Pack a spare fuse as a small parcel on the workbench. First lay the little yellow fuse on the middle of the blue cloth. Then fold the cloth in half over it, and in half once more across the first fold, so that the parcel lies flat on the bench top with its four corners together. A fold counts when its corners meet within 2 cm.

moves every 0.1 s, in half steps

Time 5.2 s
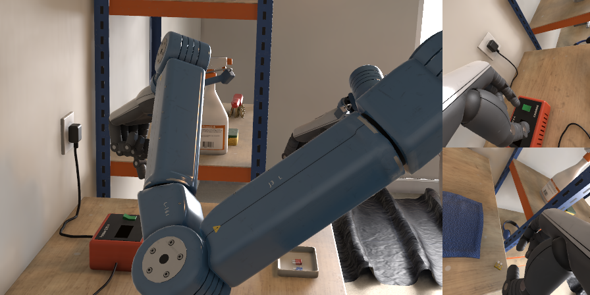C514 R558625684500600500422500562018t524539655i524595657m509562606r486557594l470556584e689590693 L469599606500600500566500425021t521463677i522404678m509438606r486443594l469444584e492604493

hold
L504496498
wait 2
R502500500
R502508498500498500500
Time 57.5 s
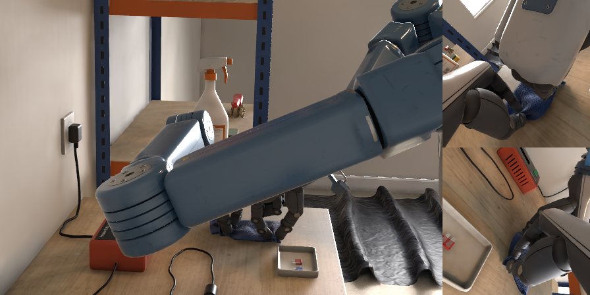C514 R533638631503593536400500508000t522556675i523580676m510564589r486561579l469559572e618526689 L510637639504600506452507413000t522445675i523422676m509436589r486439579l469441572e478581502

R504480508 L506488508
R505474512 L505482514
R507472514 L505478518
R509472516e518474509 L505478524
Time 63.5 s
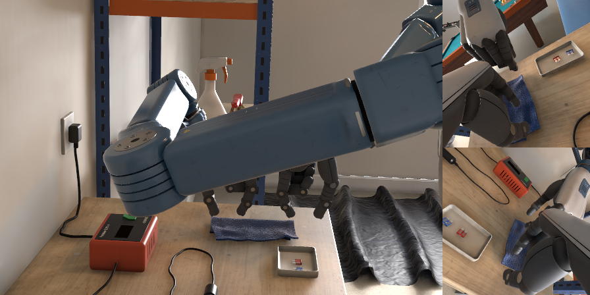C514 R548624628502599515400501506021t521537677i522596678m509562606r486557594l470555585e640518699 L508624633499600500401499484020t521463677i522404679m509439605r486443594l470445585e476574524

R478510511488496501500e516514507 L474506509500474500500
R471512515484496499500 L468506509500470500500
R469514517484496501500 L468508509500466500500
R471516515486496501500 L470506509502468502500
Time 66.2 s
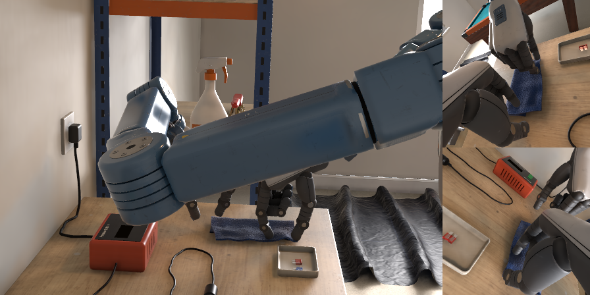C514 R537638632499600500400499501019t521538677i521595678m509562606r486557594l470555585e644533702 L497627636500600499412500452020t521463677i522404679m509439605r486443594l470445585e476575517

R498502500t500505500
R496502500t500505500i500495500
R496502500t500504500i500495500
R498502500t500504500i500495500
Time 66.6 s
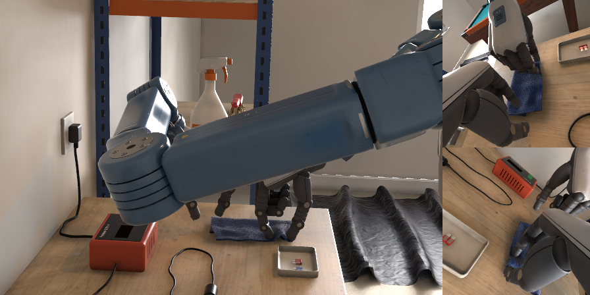C514 R536638632499600500400499501012t521542677i522590678m509562606r486557594l470555585e643532702 L497627636500600499412500452020t521463677i522404679m509439605r486443594l470445585e476575517

R498502500t500504500i500495500
R496502500t500505500i501494500
R496502500t500505500i501494500
R498504500t500505500i501494500
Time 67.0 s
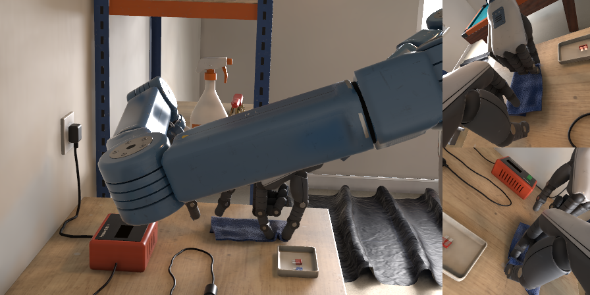C514 R535638632499600500400499501004t521547677i522584678m509562606r486557594l470555585e643532701 L497627636500600499412500452020t521463677i522404679m509439605r486443594l470445585e476575517

R498502500t500505500i501494500
R498502498t500505500i501494500
R498504498t500506500i501493500
Rt500507499i501493499
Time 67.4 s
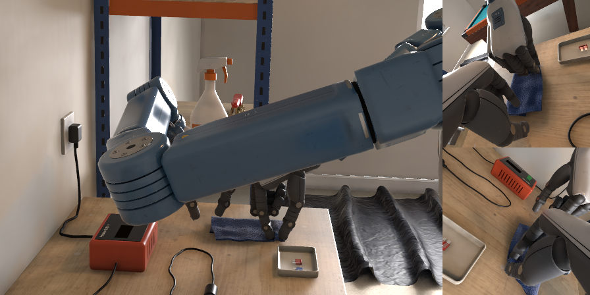C514 R533638632499600500400499501000t521550678i523578679m509562606r486557594l470555585e642532701 L497627636500600499412500452020t521463677i522404679m509439605r486443594l470445585e476575517

Rt500503499i501492498
R504502500t501510497i501491497m500500499r500500499l500500499
R504502500t502517495i502488496m500500496r500500496l500501497
Rt503523493i503484494m500499495l501500496
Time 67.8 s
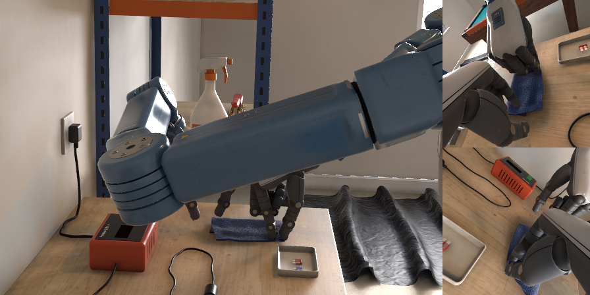C514 R533638632499600500400499501000t520549678i524573678m509562604r486557593l470556584e641532701 L497627636500600499412500452020t521463677i522404679m509439605r486443594l470445585e476575517

Rt503524493i503483494m500500495r500500496l501501496
Rm500500495r500500496l501501496
Rt502524493m501500496r499500496
R504500498502500502500m501500496r499501496l500501497
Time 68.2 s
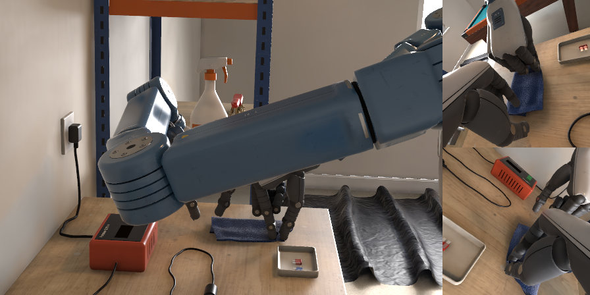C514 R533638632499600500400499501000t521549678i525572678m509562598r486557588l470557579e641532701 L497627636500600499412500452020t521463677i522404679m509439605r486443594l470445585e476575517

R506500498504500506500t502524493m500500496r500501496l500501497
R508498498507498514500m500500496r500501496l500501497
R510496498513496523500m500500496r500501496l500501497
R510494498517496529500m500501496l500501497
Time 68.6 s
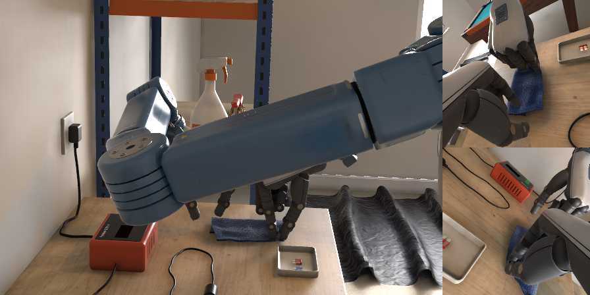C514 R534637632490599506400490499000t521550678i525573678m509561593r486558582l469558575e645538702 L497627636500600499412500452020t521463677i522404679m509439605r486443594l470445585e476575517

R510494498519496533500r500502498e540566508 L506496498502498500500
R510494498519496535500m500502498r499502498e542568506 L514498497
R510494498519496535500e542570502 L526502491e498500498
R510494498519496533500r499502499e540568500 L541506488
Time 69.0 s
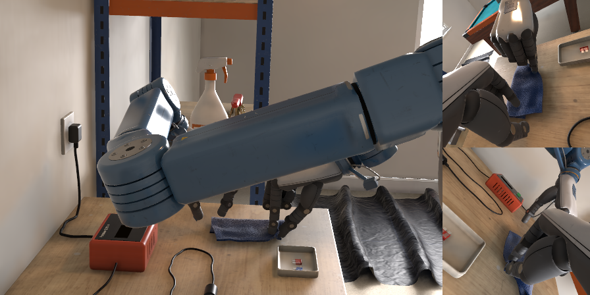C514 R534636633467593519406468494000t521551678i525574679m509564589r486560580l469559573e654551703 L499628636500600500413500451020t521463677i522404679m509439605r486443594l470445585e476575515

R508496500519496531500e538564498 L551506486
R508498498515496527500r500501499e532554495 L551512484
R506498500511498520500 L537520488
R504498500505500512500 L522522493
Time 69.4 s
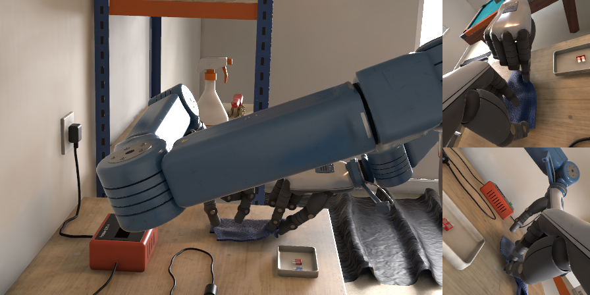C514 R534635633451582528413452487000t520551678i525574679m509564589r486561580l469559572e660562702 L508631632499600500413500451020t521463677i522404679m509439605r486443594l470445585e476577512

R502498500 L510518498
L504510500
hold
hold
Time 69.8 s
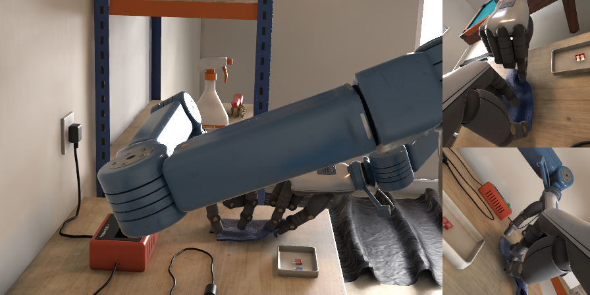C514 R534635633449581528414451487000t520551678i525574679m509564589r486561579l469559572e661563702 L510633632500600500413500451020t521463677i522404679m509439605r486443594l470445585e476578512

hold
L500500498t500498500i500502500
L500506496502500498500
L500510496
L500512496
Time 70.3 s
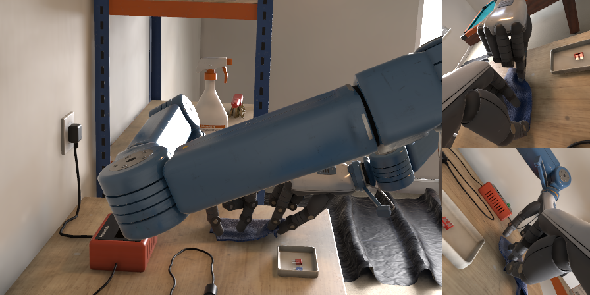C514 R534635633449581528414451487000t520551678i525574679m509564589r486561579l469559572e661563702 L509635632501600501413501451017t522461677i522406679m509439605r486443594l470445585e477579511

L500512498500500498500
L502510500
L502508500
Li499501499
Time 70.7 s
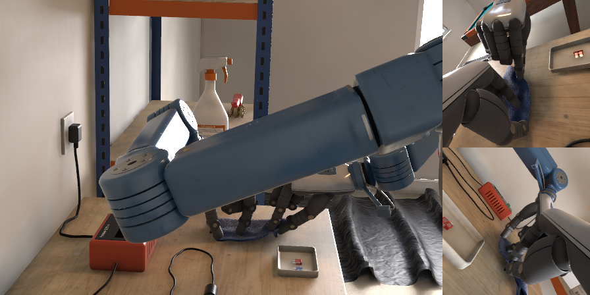C514 R534634633449581528414451487000t520551678i525574679m509564589r486561579l469559572e661563702 L509637632502600501413502451017t522460677i522406679m509439605r486443594l470445585e477580511

hold
hold
Li499501500
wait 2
Lt499501500
hold
L504504500t499497500i500504500
L506504500t500495500i501505500
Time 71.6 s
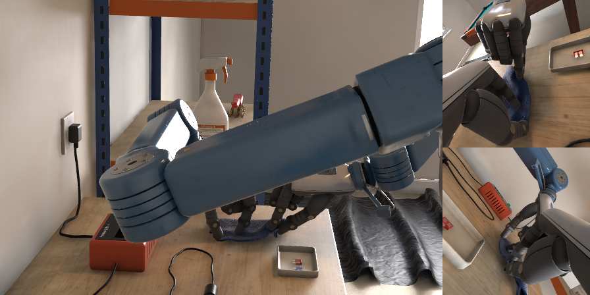C514 R534635633449581528414451487000t520551678i525574679m509564589r486561579l469559572e661563702 L509637632502600501413502451015t521459677i521408678m509439605r486443594l470445585e477580511

L508504502i501505500
L508504502t500495500i500505500
L508502502t500495500i500505500
L508504500t500495500i500505500
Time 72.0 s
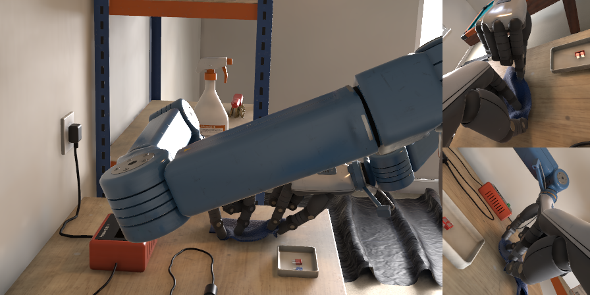C514 R534635633449581528414451487000t520551678i525574679m509564589r486561579l469559572e661563702 L510637633502600501413502451006t521454677i522414678m509439605r486443594l470445585e477580512

L510504500t500495500i501506500
L510502500t500495500i501506500
L508504502t500494500i501506500
L508504502t500494500i500506500
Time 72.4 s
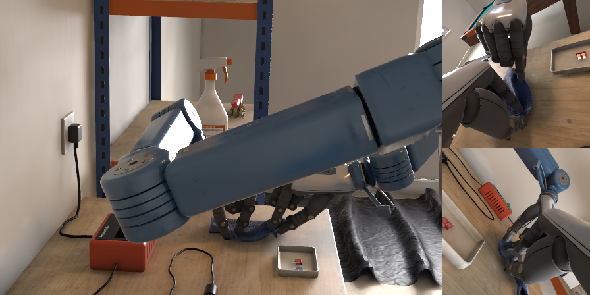C514 R534635633449581528414451487000t520551678i525574679m509564589r486561579l469559572e661563702 L511637633502600501413502451000t521449677i523421679m509439605r486443594l470445585e477580512

Lt500494500i500506500
L508504500t500493499i501506499
Lt500498499i501507498
Lt501491497i501508497m500500499r500500499l500500499
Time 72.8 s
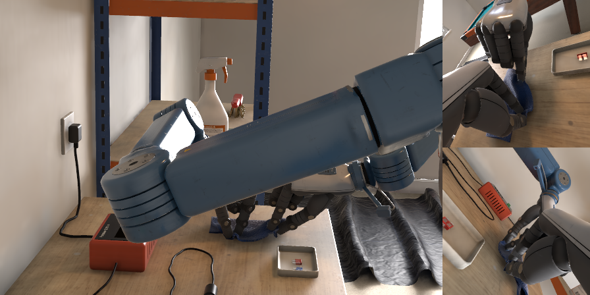C514 R534635633449581528414451487000t520551678i525574679m509564589r486561579l469559572e661563702 L512637633502600501413502451000t521448678i523424679m509439605r486443594l470445585e477580513

L504504500t501485496i502514496m500500496r500500496l500500497
Lt502480494i503518494m500500495l501499496
Lm500500495r500500496l501499496
Lt502479494i503517494m500500495r500500496l501499496
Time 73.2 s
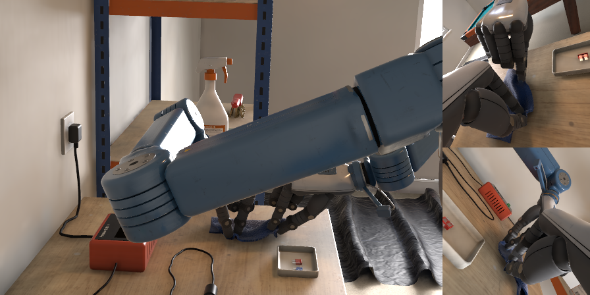C514 R534635633449581528414451487000t520551678i525574679m509564589r486561579l469559572e661563702 L512637634502600501413502451000t521449678i524427678m509438599r486443589l470444580e478581513

Lt501477493i503517494m500500496r500500496
Lm500500496r500499496l501499497
Li503518494m500500496r500499496l500499497
Lm500500496r500499496l500499497
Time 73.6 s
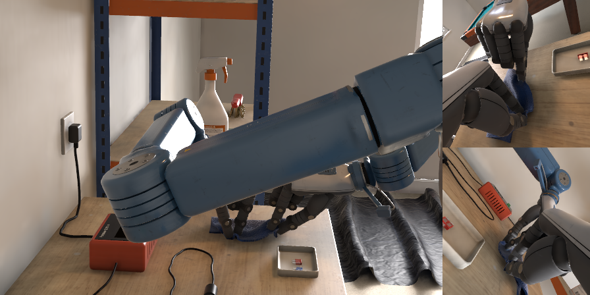C514 R534635633449581528414451487000t520551678i525574679m509564589r486561579l469559572e661563702 L512637634502600501413502451000t521448678i524426679m509438594r486442584l470443576e478581513

L502500500500502498500m500500496r500499496l500499497
L502494502500504494500m500499497l500499497
R500498500 L502488506500504490500m500499497r499498498
L502482508499506488500m500498498r499498498l500499498
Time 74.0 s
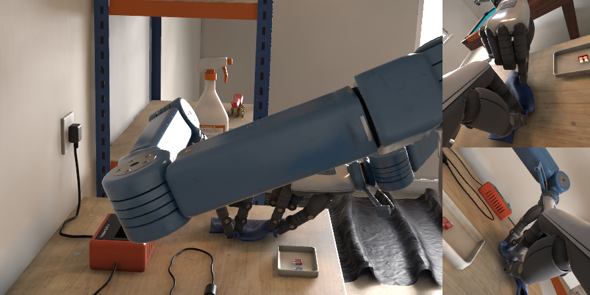C514 R534635633449581528414451487000t520551678i525574679m509564589r486561579l469559572e661563702 L512635635507600501412506453000t521447678i523426679m509437590r486441581l469441573e478581514

L501480512499506488500l500499499
R500498500 L501478520499506488500r500498499
R500498502 L501478524499506488500
R500498502 L505478528498506490500
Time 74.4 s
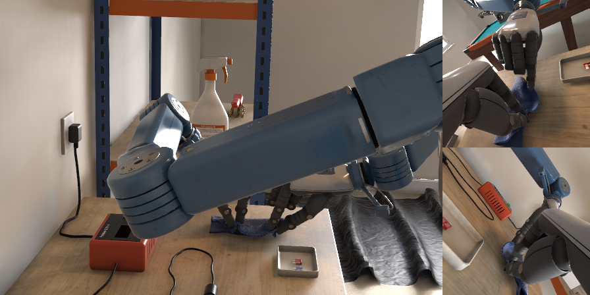C514 R534635634449581528414451487000t520551678i525574679m509564589r486561579l469559572e660563702 L513631639516599499411514457000t521447678i523425679m509436589r486439579l469440572e479582520

R500498504 L507484528498504494500
L509488528500502496500
R502498502 L511492524
R502498502 L511494520
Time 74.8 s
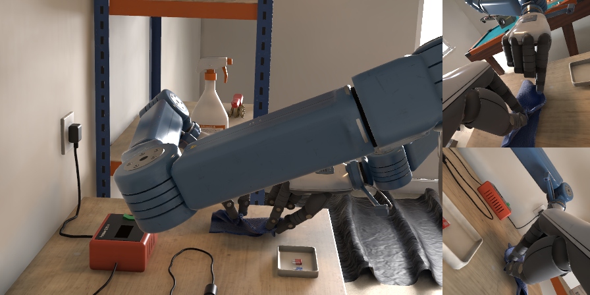C514 R533635634449581528414451487000t520551678i525574679m509564589r486561579l469559572e661563702 L514629645519598499410517459000t521447678i523425679m509436589r486439580l469440572e480582528

L507496514
L506498508
hold
hold
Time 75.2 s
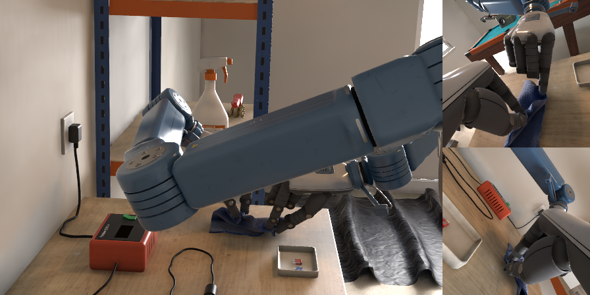C514 R533634635449581528414451487000t520551678i525574679m509564589r486561579l469559572e661563702 L515629646519598499410516459000t521447678i523425679m509436589r486439580l469440572e481582530

hold
R502496500 L502492500
R502494502 L504488502
R502490504 L508482506
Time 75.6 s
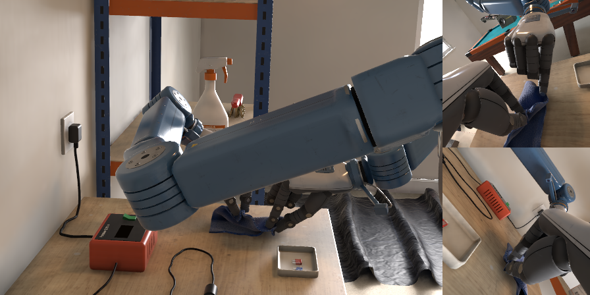C514 R533634635449581528414451487000t520551678i525574679m509564589r486561579l469559572e661563702 L515628647519598499410517459000t521447678i523425679m509436589r486439580l469440572e481582530

R502486506 L512478508
R502486506 L511480512
R502490506 L509488514
L504498508504500498500e501498512
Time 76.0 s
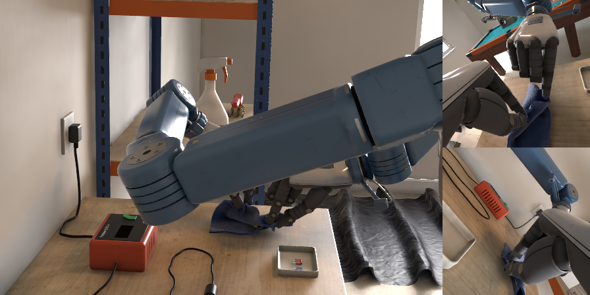C514 R533632637449581528414451487000t520551678i525574679m509564589r486561579l469559572e662561703 L517624650519598499410517459000t521447678i523425679m509436589r486439580l469440572e481581533

R500500500 L498506498508500498500
R500504496e494498500 L493514488510500498500
R500506492 L491520480512500499500
R502506492 L491522478512500499500
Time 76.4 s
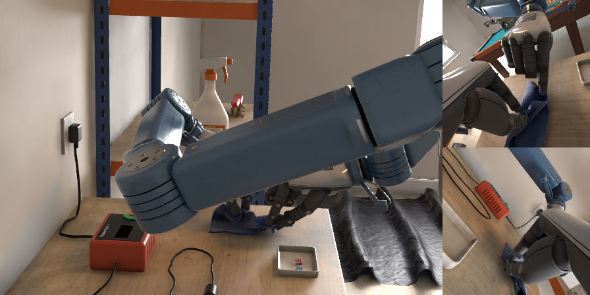C514 R533633636449581528414451487000t520551678i525574679m509564589r486561579l469559572e661561703 L515628648520598506411521460000t521447678i523425679m509436589r486439580l469440572e480582528

R502508494 L493520480512500499500
R502506496 L493520482510500498500
R504506496 L495520482510500498500
R504506496 L497518484
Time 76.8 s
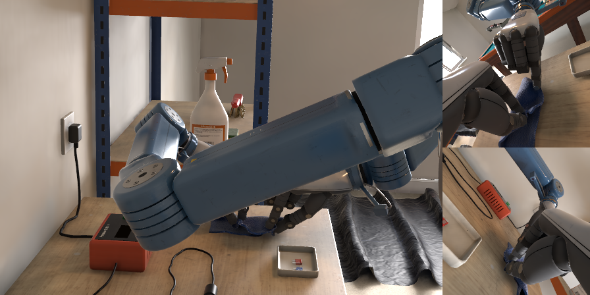C514 R533635635449581528414451487000t520551678i525574679m509564589r486561579l469559572e661563702 L514632645521597513411525462000t521447678i523425679m509436589r486439580l469440572e481586520

R502504496 L497514486504500500500
L498508492
R502500498 L500504494
hold
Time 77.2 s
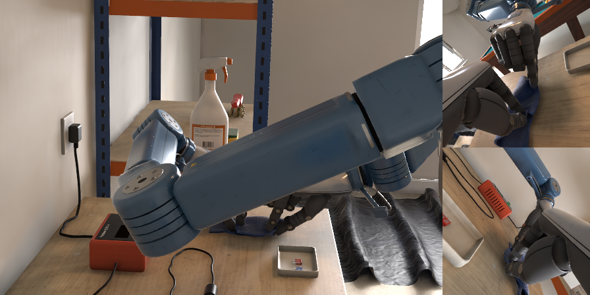C514 R533636635449581528414451487000t520551678i525574679m509564589r486561579l469559572e661564702 L513635643521596515411526462000t521447678i523425679m509436589r486439580l469440572e481588517

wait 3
Rt502519494i501485495m500500501r500500501l500500501
Rt502507497i500498498m500499507r500497504l501498503
Rt502493499i498513500m500498512r500499507l501499506
Rt502489499i497523501m499501511r500498508l501498507
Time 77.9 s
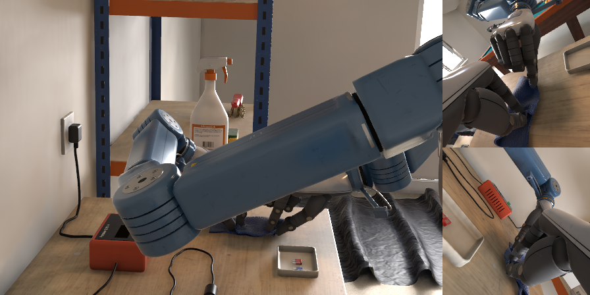C514 R533636635449581528414451487000t520549677i523576679m509562596r486559584l469557576e661564702 L513635643521597515411525462000t521447678i523425679m509436589r486439580l469440572e481588517

Rt502488499i497526500m499500509
Rt500493500i499511499m500499505r500500503
Ri500500498m500499502r500500503l500500502
Ri500495499m500499501r500500503l500500502
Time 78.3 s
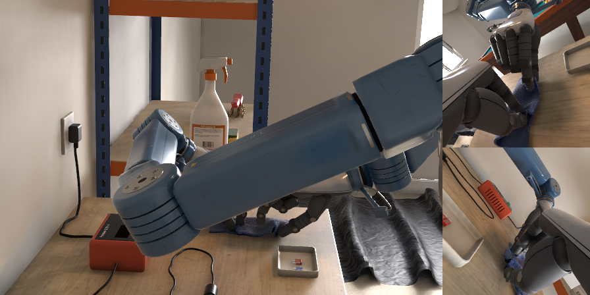C514 R533636635449581528414451487017t521541676i521597679m509562605r486559589l469556581e661564702 L513635643521597515411525462000t521447678i523425679m509436589r486439580l469440572e481588517

Rr500500503l500500502
Rt500497500r500499502l501500502
R504498500r500499502
Rl501499501
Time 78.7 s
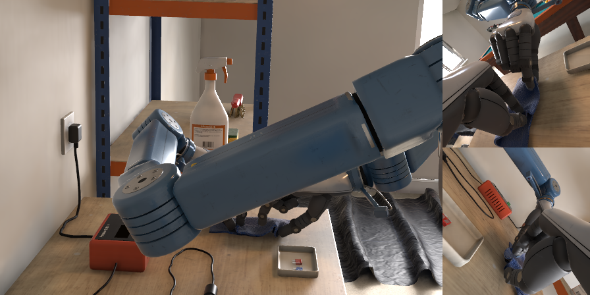C514 R533635635449581528414451487016t521540676i522594678m509561606r486558593l470556584e661563702 L513635643521597515411526462000t521447678i523425679m509436589r486439580l469440572e481588517

R504496500t500497501l501499501
hold
hold
R504498500
Rt500499500
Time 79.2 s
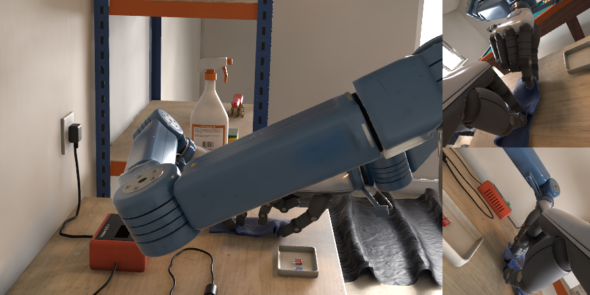C514 R534635635449581528414451487017t521539677i522594678m509561606r486557594l470555584e662563702 L513635643521597515411526462000t521447678i523425679m509436589r486439580l469440572e481588517

hold
R504498498
Rt501500500
R504494500 L502498498
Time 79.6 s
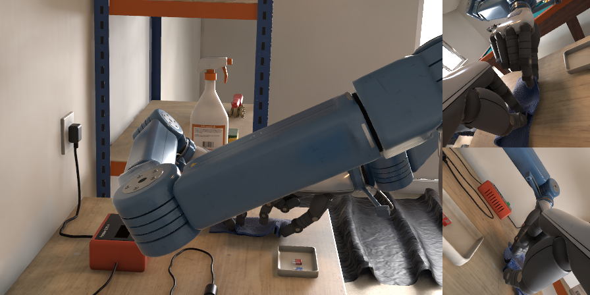C514 R534635635449581528414451487018t521538677i522594678m509561606r486557594l470555584e662563702 L513635643521597515411525462000t521447678i523425679m509436589r486439580l469440572e481588517

R504490500t501501500
R508482500t500501500
R512474501500500498500e502476506
R516470501496502494500e500464508
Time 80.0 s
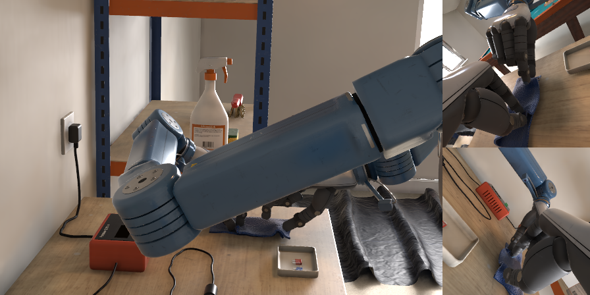C514 R535632635449581528414451487017t522539677i522593678m509561606r486557594l470555584e663561703 L513635643521597515411526462000t521447678i523425679m509436589r486439580l469440572e481588517

R518468499491504488500e498452510
R524466501487508481500
R528468501485510475500
R530470501483510471500
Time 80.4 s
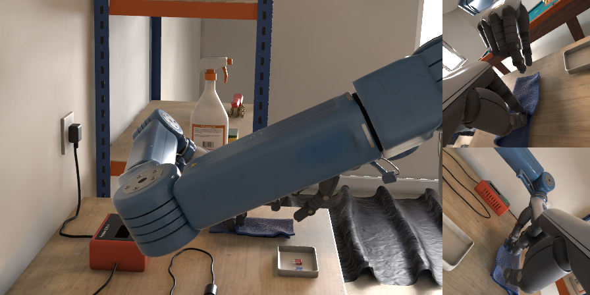C514 R541626635464591522407463497017t522539677i522593678m509561606r486557594l470555584e663550705 L513635643521597515411526462000t521447678i523425679m509436589r486439580l469440572e481588517

R530470499483510473500
R526474499485508477500e496440504
R518482499491506484500e494450504
R510488500494504490500
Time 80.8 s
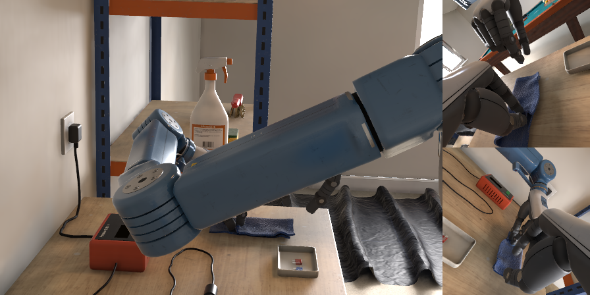C514 R546621635477596514403476505017t522539677i522593678m509561606r486557594l470555584e662539706 L513635643521597515411526462000t521447678i523425679m509436589r486439580l469440572e481588517

hold
Ri501500500m499501500
hold
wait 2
Rt500497500i500502500 Lt501482494i502516494m500500501r499500501l501501501
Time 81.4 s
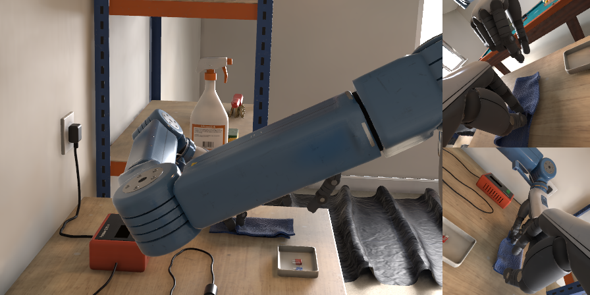C514 R547621635479597514403478506017t522539677i523594678m508562605r486557594l470555584e662537706 L513635643521597515411525462000t521447678i523425679m509436589r486439580l469440572e481587517

Lt500496497i500501498m500502507r500503504l502503503
Lt500511499i498482501m500501508r500501507l501503506
Lt500517499i498476500m500501508r500502508l501503511
Lt500518500i498480499
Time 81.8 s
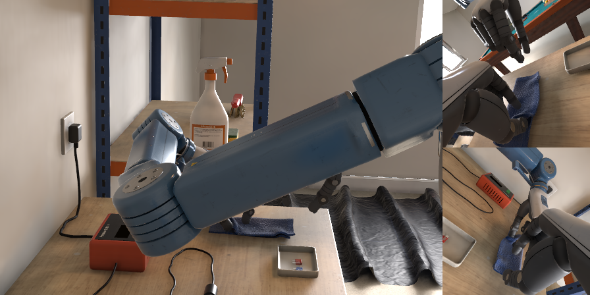C514 R546621635479597514403478506021t522536677i523595678m508562606r486557594l470555584e662537706 L513635643521597515411525462010t521455676i522411679m509437597r486441587l470444579e481587517

Lt500509500i499492499m500500503r500500503
Li500500499m500500503r500500503
Lm500500503r500500503
Li500502500m500500503
L500498498m500500503r500501502
